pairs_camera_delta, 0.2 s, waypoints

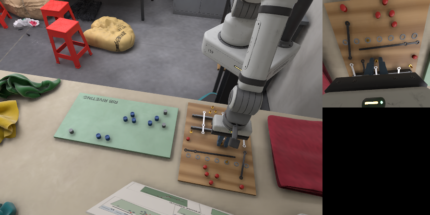R 212 122 708, -3 63 77, -98 -16 10, 14. Base. Camera 650, 2 -63 -77

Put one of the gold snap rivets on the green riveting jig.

position x=+0 y=+3 z=+3 | base forward=+0 left=+0 turn_left=+0.0
